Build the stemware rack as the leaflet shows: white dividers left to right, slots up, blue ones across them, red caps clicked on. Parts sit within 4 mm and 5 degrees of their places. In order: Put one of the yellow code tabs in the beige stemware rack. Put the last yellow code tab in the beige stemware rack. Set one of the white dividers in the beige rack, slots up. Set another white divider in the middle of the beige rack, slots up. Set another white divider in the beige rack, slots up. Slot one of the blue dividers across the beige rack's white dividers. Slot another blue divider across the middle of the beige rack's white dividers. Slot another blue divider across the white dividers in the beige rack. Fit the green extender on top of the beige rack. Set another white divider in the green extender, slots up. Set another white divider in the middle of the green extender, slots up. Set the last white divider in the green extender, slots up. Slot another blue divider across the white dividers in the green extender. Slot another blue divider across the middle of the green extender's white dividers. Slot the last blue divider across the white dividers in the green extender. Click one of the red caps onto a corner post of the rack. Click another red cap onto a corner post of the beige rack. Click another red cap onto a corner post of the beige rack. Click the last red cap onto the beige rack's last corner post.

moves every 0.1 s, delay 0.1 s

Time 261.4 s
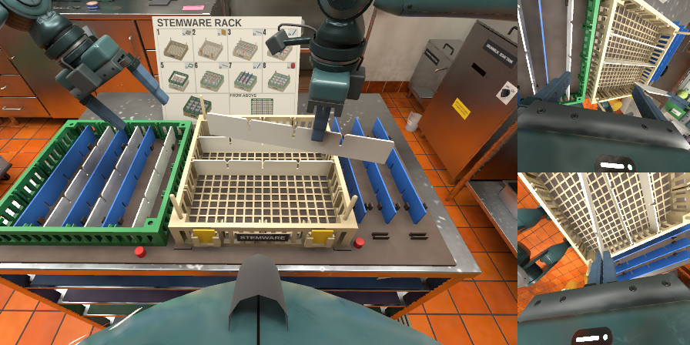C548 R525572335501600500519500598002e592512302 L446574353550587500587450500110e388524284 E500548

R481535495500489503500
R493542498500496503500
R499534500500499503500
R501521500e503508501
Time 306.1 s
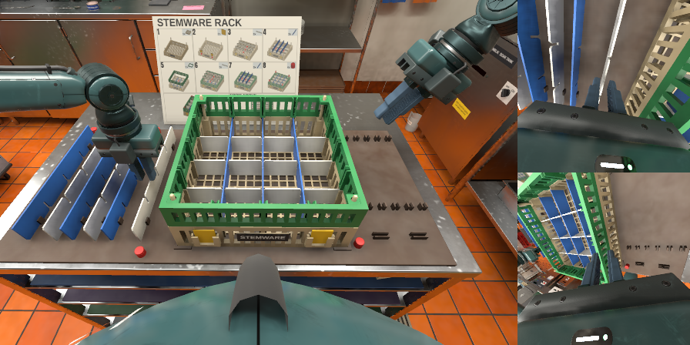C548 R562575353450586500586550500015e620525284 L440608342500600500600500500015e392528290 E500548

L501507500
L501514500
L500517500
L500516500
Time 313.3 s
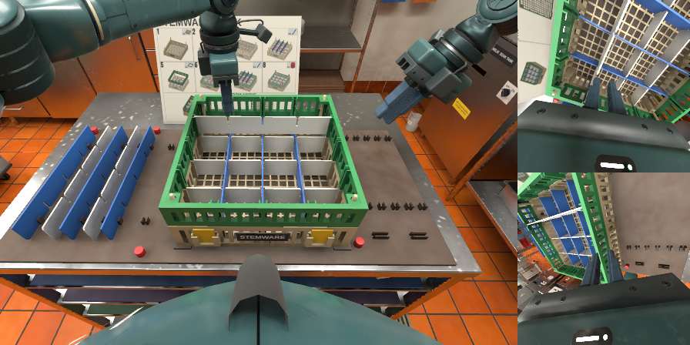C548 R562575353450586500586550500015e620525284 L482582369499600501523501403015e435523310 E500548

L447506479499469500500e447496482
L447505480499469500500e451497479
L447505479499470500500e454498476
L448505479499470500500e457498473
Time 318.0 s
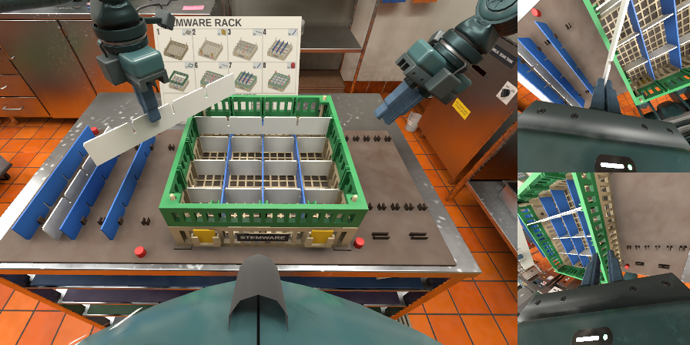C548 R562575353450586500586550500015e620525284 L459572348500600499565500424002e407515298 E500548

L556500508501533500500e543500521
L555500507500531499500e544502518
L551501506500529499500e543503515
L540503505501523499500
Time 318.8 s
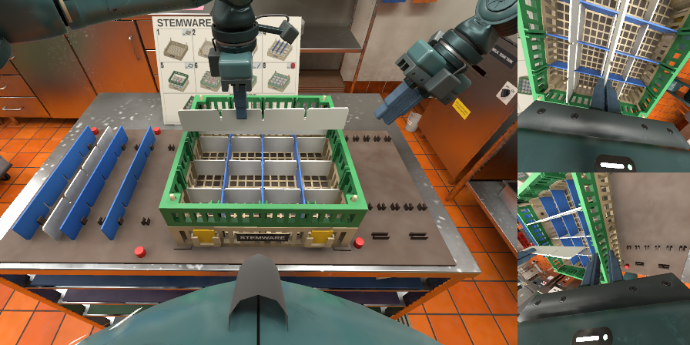C548 R562575353450586500586550500015e620525284 L494575353502600500500500400002e432518308 E500548

hold
hold
L501503499
L501506500499500500500
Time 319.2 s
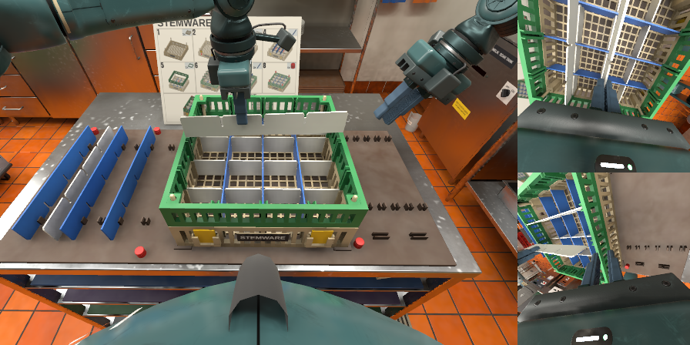C548 R562575353450586500586550500015e620525284 L494577353504600501500501400002e431520308 E500548

L500507500
L499506500
L498505500
L498504500
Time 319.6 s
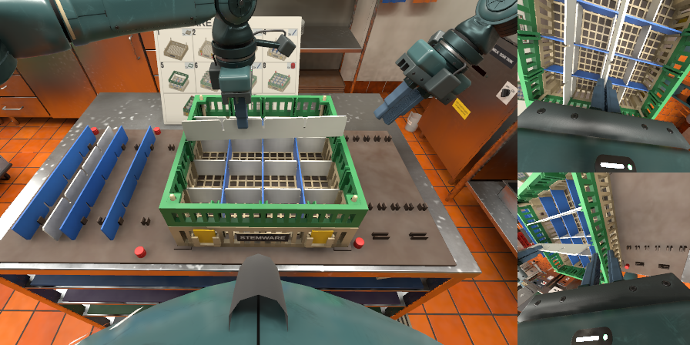C548 R562575353450586500586550500015e620525284 L494580353504600500500500400002e431521309 E500548

L499504500500500501500
L500505500500500502500
L501507500500500503500
L501509500
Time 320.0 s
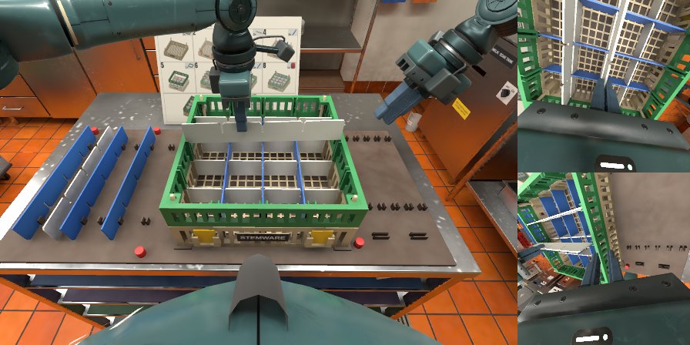C548 R562575353450586500586550500015e620525284 L493582353503600500500500400002e431522309 E500548

L501513500500500501500
L501516500e503503501
L501517500e502504501
L501515500
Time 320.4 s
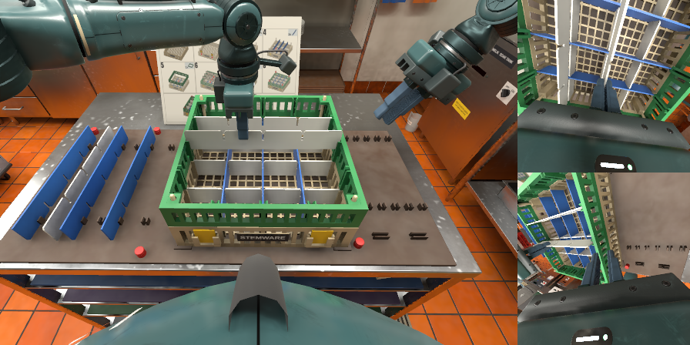C548 R562575353450586500586550500015e620525284 L494589353500600500500500400002e433525310 E500548

L500511500
L500507500
hold
hold
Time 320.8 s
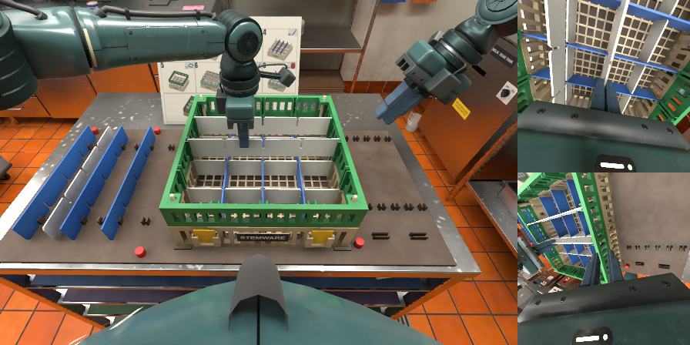C548 R562575353450586500586550500015e620525284 L494593353500600500500500400002e433527310 E500548

L500500500
hold
L500500500500500501513
hold
hold
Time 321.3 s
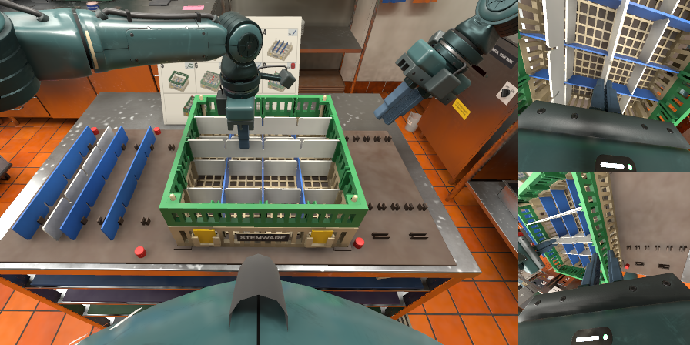C548 R562575353450586500586550500015e620525284 L494593353500600500500500400006e433527310 E500548

hold
hold
hold
L500493500
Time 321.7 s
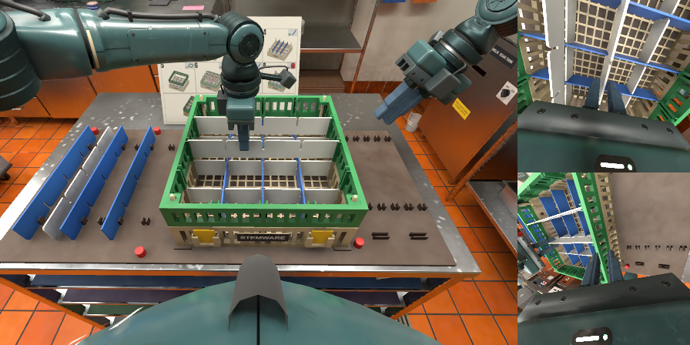C548 R562575353450586500586550500015e620525284 L494593353499600500500500400015e434527310 E500548

L499485500
L493476499500497500500
L484472498500493500500
L469480497500486500500
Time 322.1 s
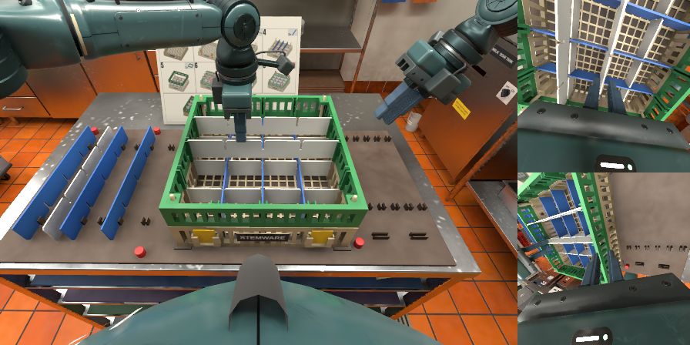C548 R562575353450586500586550500015e620525284 L490584353499600500505500400015e430522309 E500548

L455492496500479500500e462490487
L447500495500476500500e457494484
L445503494500475500500e456498481
L443504494500474500500e458500479
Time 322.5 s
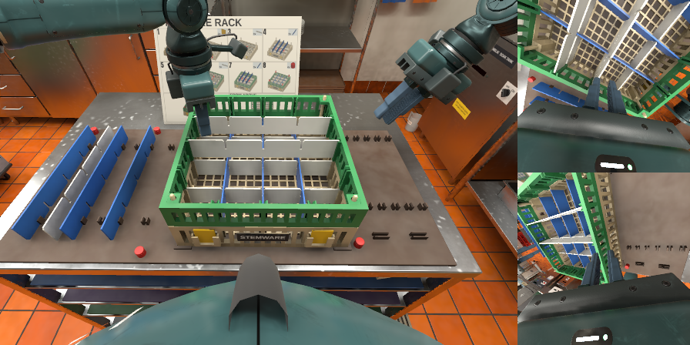C548 R562575353450586500586550500015e620525284 L472582351500600500535500406015e416519304 E500548

L443504494499474500500e460503477
L443505494499474500500e464503476
L443505495500474501500e467504475
L443504494500474501500e469504473
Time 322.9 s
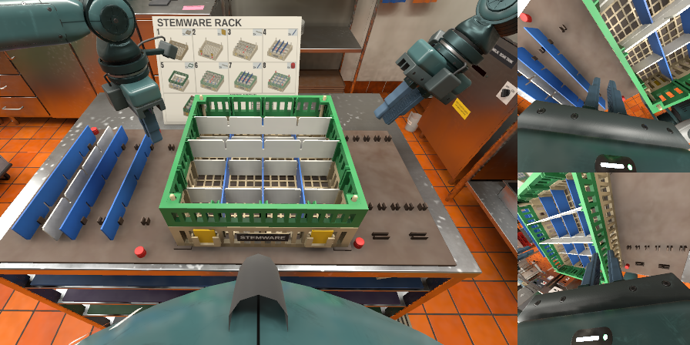C548 R562575353450586500586550500015e620525284 L446584348500600500569500428015e398520293 E500548

L444504494500474500500e472505473
L444504494500474500500e475506473
L443504495500474500500e478506474
L443504495500475500500e481508476
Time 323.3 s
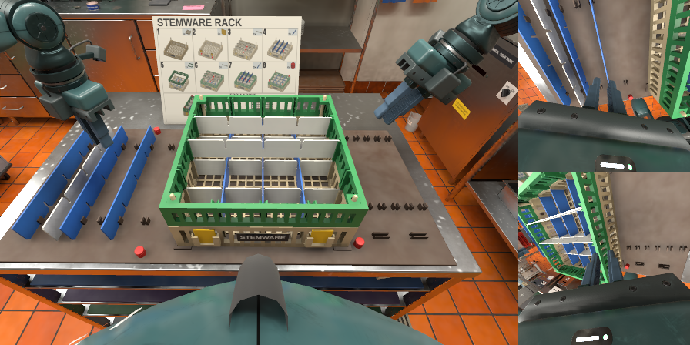C548 R562575353450586500586550500015e620525284 L421586345500600500592500461015e386522281 E500548

L445507494499476500500e484507477
L454517495499479501500
L467526497500484501500
L482537498500492500500
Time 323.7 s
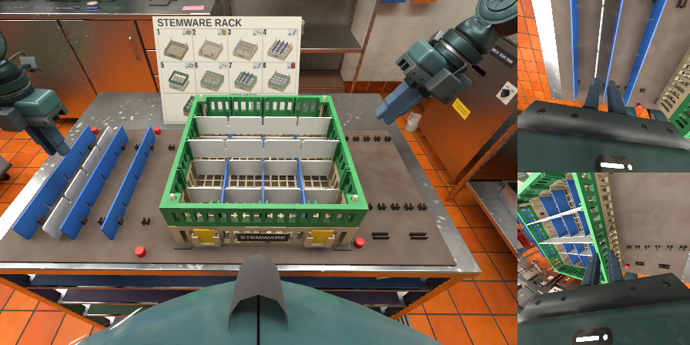C548 R562575353450586500586550500015e620525284 L398593342500600500600500497015e378527270 E500548

L493541499500497500500
L498533500
L501520501
L501509501
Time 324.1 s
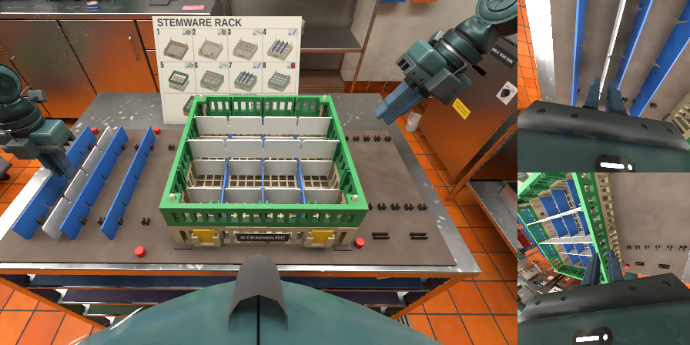C548 R563575353450586500586550500015e620525284 L396607342500600499600500500015e378532271 E500548

hold
hold
hold
L500507500
L500514500
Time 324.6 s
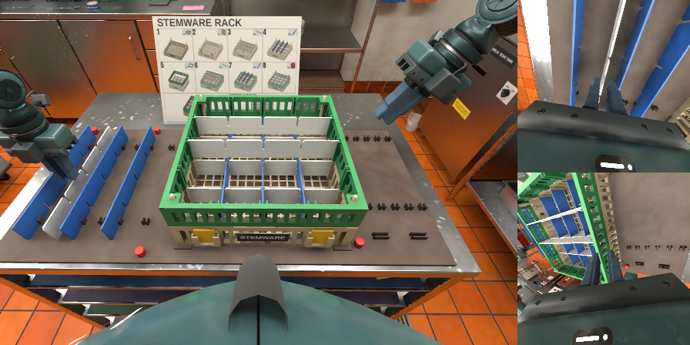C548 R562575353450586500586550500015e620525284 L396608342500600500600500500015e378532272 E500548

L500517500e502502503
L500516500
L500509500
hold
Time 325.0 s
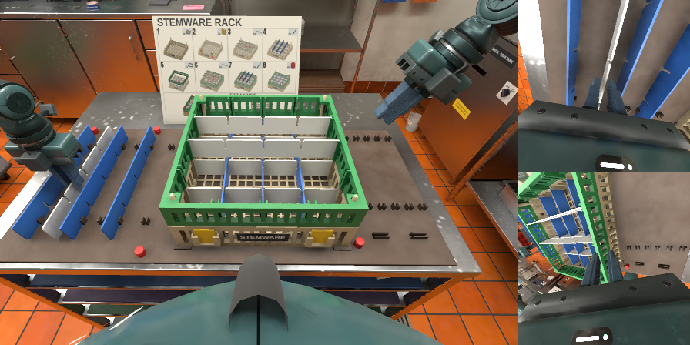C548 R562575353450586500586550500015e620525284 L396614342500600500600500499015e379534273 E500548

hold
L500500499500500500485
hold
L500500500
hold
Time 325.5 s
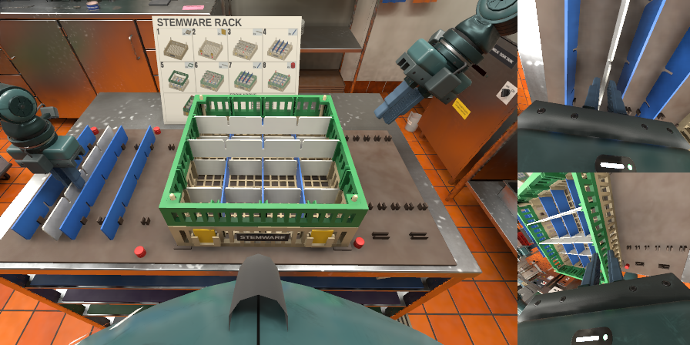C548 R562575353450586500586550500015e620525284 L396615342500600500600500499015e379534273 E500548

hold
hold
hold
hold
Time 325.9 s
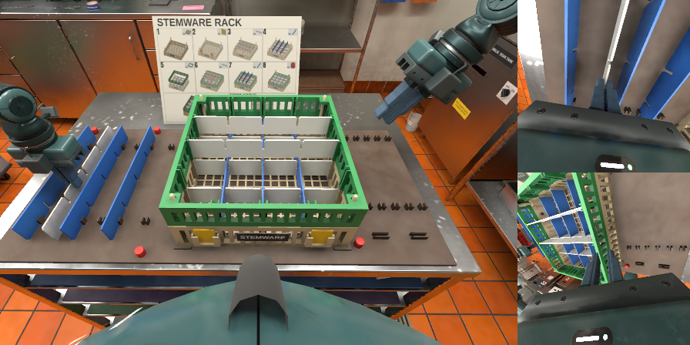C548 R562575353450586500586550500015e620525284 L396615342500600500600500499002e379534273 E500548

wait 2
L500492500
L500482500
L500466500
L502453500500501500500
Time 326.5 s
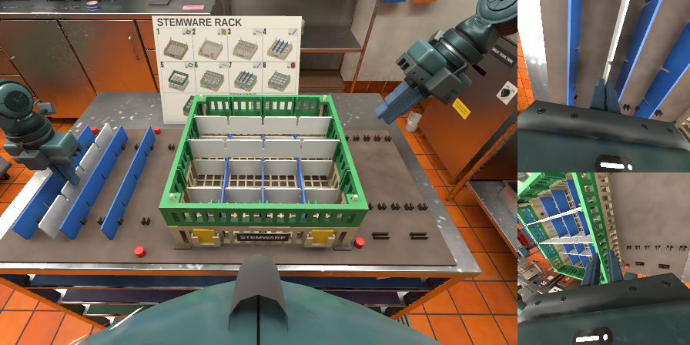C548 R562575353450586500586550500015e620525284 L396611342500600500600500499002e378533272 E500548

L507445500500503500500e499483495
L514443498500506500500e501480497
L526447497500512500500
L537455496500517500500
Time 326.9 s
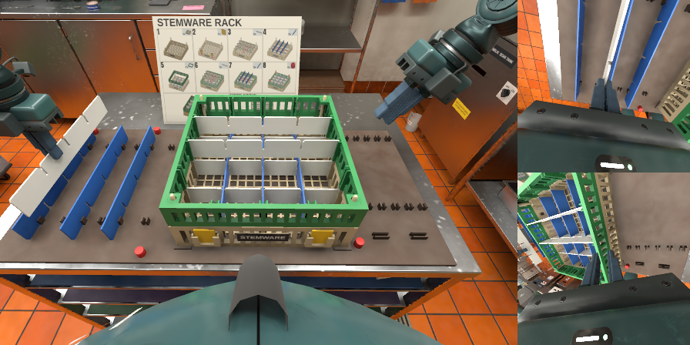C548 R562575353450586500586550500015e620525284 L399588341500600500600500495002e378526270 E500548

L547467495499522501500
L554478495499525500500e514485517
L558488495500527500500e516487519
L560496493500527500500e518490521
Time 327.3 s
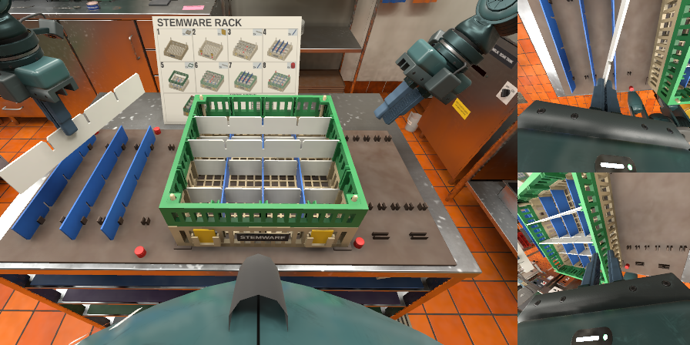C548 R562575353450586500586550500015e620525284 L419573340499600500593501463002e382519274 E500548

L561500493500527499500e522493525
L561500494500528499500e525493526
L560500494500528499500e529493527
L560500494500527499500e532493526
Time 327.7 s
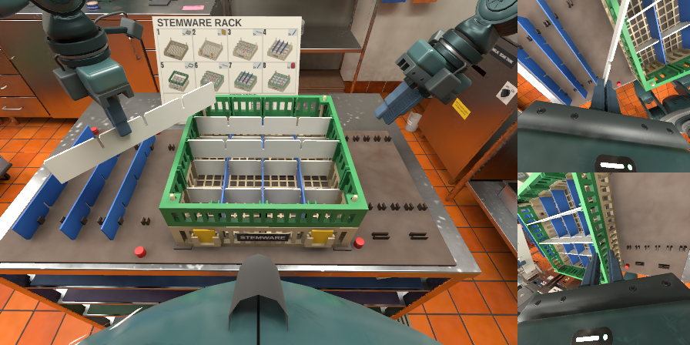C548 R562575353450586500586550500015e620525284 L446572337499600500569501428002e392516285 E500548

L561500493500528500500
L561499493500528500500
L559500494500527499500
L555501494500525499500e541498519
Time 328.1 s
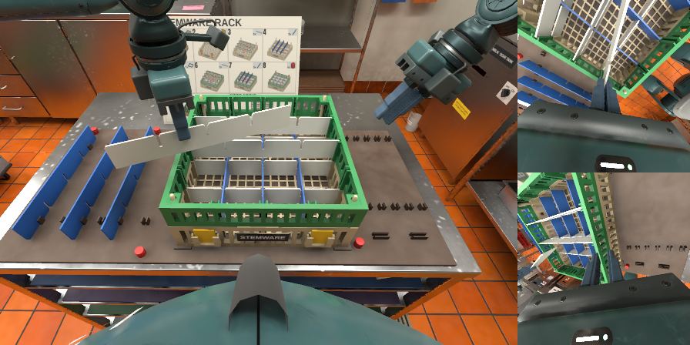C548 R562575353450586500586550500015e620525284 L473572334499600500532500405002e408513298 E500548

L544503495501520499500
L530506496501514498500
L515511498500507496500
L504514500500502496500
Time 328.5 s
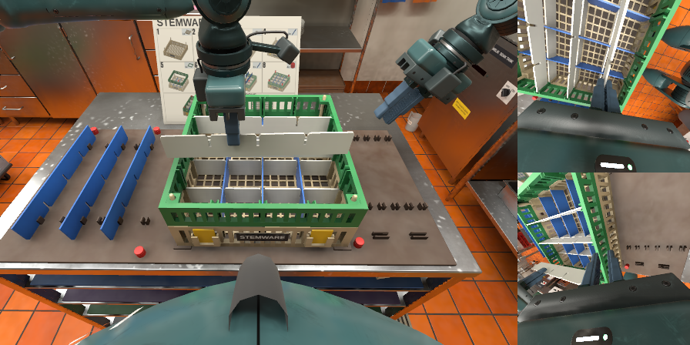C548 R562575353450586500586550500015e619525284 L492573332500600500501500400002e422514304 E500548

L500510501
hold
hold
hold
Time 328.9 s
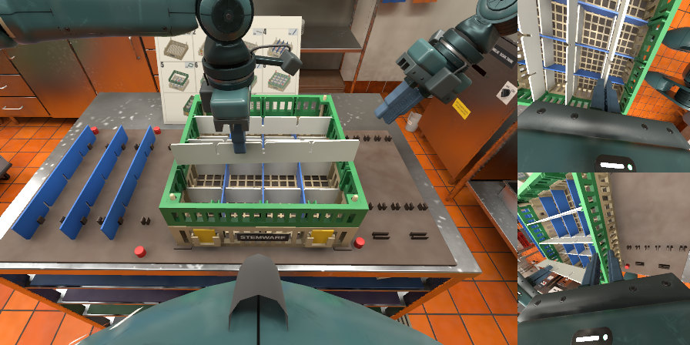C548 R562575353450586500586550500015e620525284 L494577332504600500499500400002e422516305 E500548

hold
hold
L500503499
L500506499500500499500
L500507500
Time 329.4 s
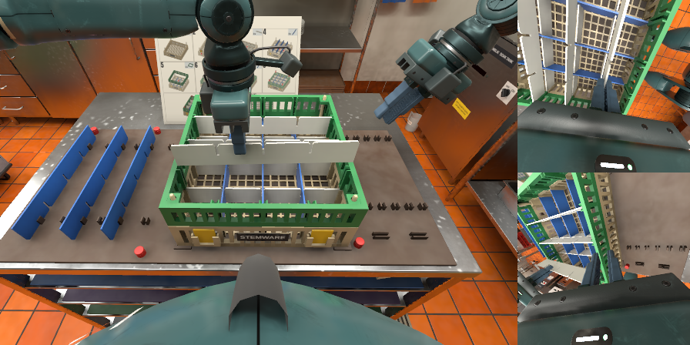C548 R562575353450586500586550500015e620525284 L494578332504600500499500400002e422517305 E500548

L499506501
L499505500
L499504500500500501500
L499504500
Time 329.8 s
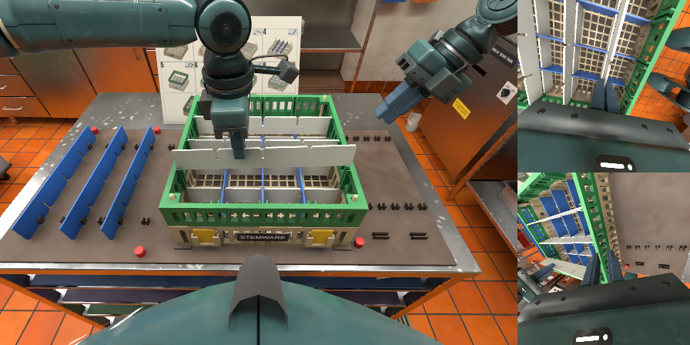C548 R562575353450586500586550500015e620525284 L493581332504600500499500400002e421518305 E500548

L500505500500500502500
L501507500500500502500
L501510500500500502500
L500513500500500502500e505502502
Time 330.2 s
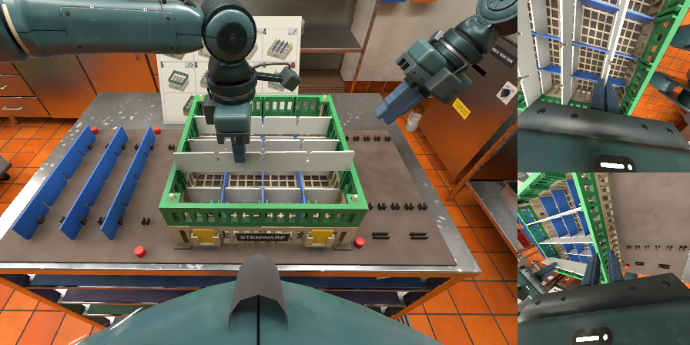C548 R562575353450586500586550500015e620525284 L494583332502600500499500400002e422519306 E500548

L501516500e504503502
L501516500
L500515500
L500511500
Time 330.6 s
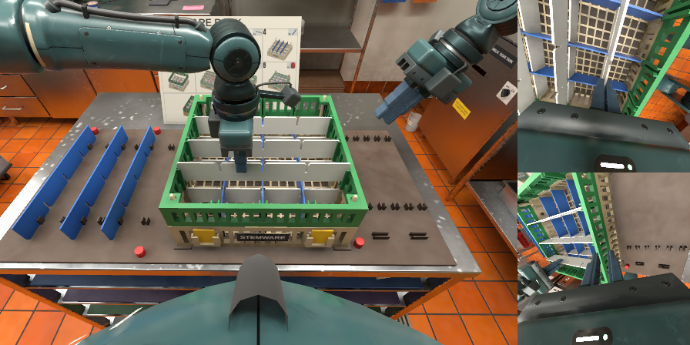C548 R562575353450586500586550500015e620525284 L494590332500600500499500400002e424521307 E500548

L500507500
L500504500
L500501500
hold
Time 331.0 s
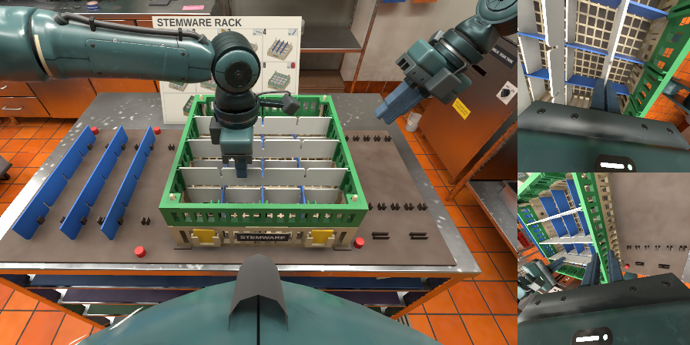C548 R562575353450586500586550500015e620525284 L494593332500600500499500400002e424523308 E500548

hold
L500500500500500500513
hold
hold
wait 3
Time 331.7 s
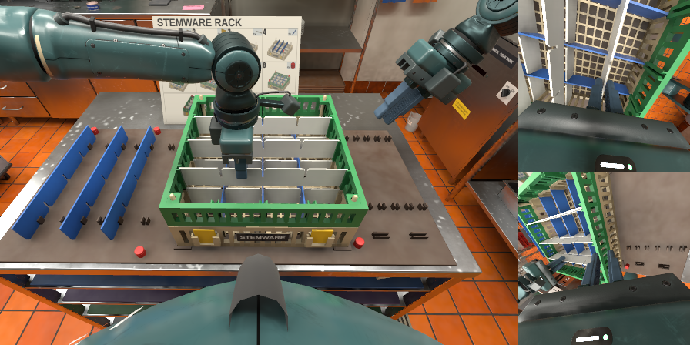C548 R562575353450586500586550500015e620525284 L494593332500600500499500400012e424523308 E500548

hold
hold
L500492500
L499483500500499500500
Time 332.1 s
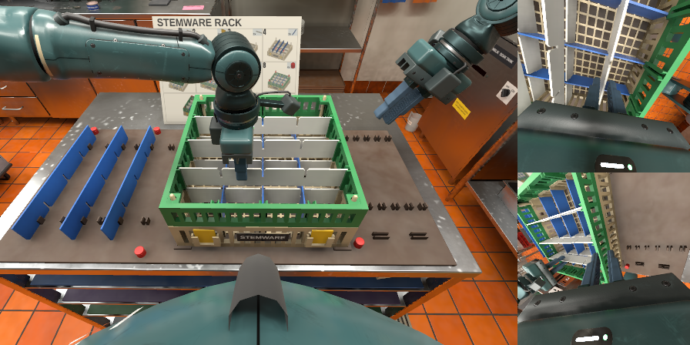C548 R562575353450586500586550500015e620525284 L494593332500600500499500400015e424523308 E500548

L492475501500495500500
L483472502500489500500
L470481505500480500500e476487488
L458495506500473500500e468493485
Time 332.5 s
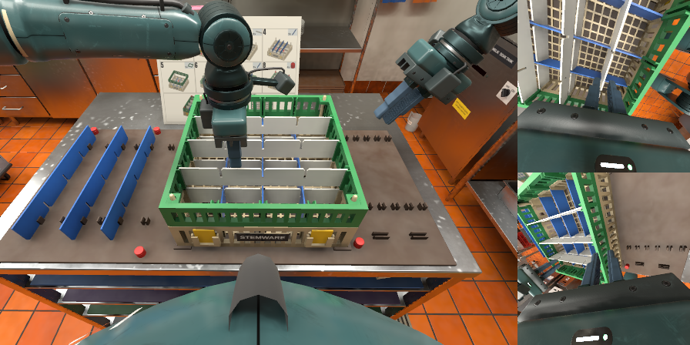C548 R562575353450586500586550500015e620525284 L490583333500600501508501400015e420519305 E500548

L451503507499469500500e464500483
L449505508499467500500e465501481
L449505509500466500500
L449506508500466500500
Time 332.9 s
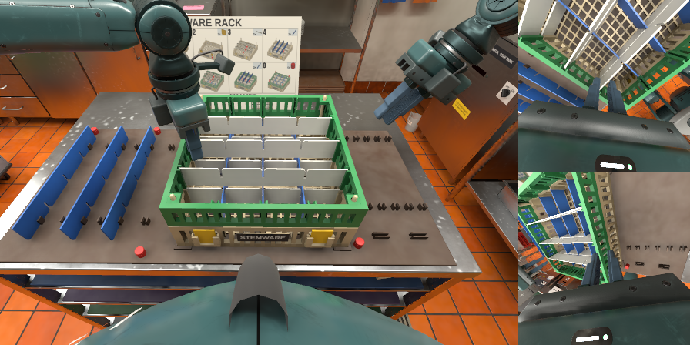C548 R563575353450586500586550500015e620525284 L470583336500600500552500414015e406517297 E500548

L448506508500466501500
L447505508500466501500
L448505508500466500500e477505479
L450507507500467500500e480505480
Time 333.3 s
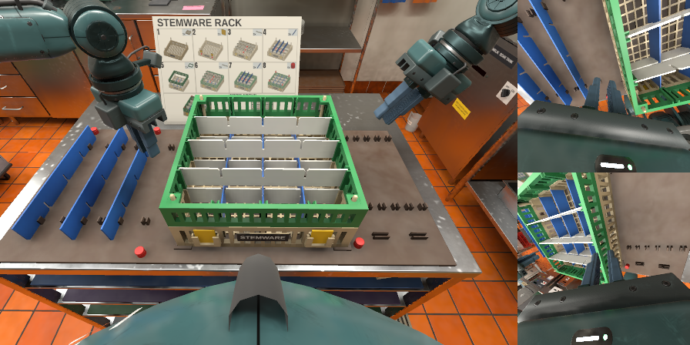C548 R562575353450586500586550500015e620525284 L446585339500600500588500453015e392520288 E500548

L457514507500472500500e485507485
L465524506499478500500e490511491
L479537503499486501500e495513497
L492544501500494501500e500516504
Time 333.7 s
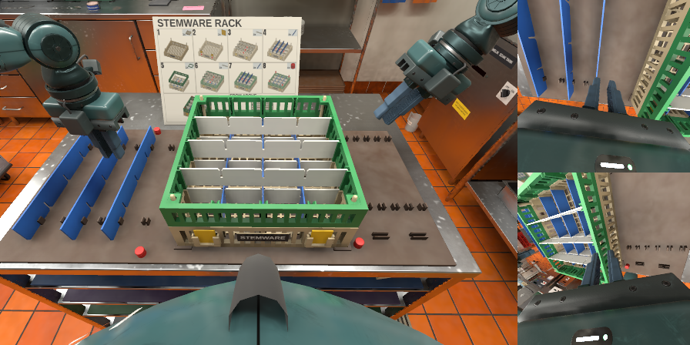C548 R562575353450586500586550500015e620525284 L426594342500600500600500497015e385525281 E500548

L499536501e502512505
L500522501e502508504
L500510500e501503502
hold
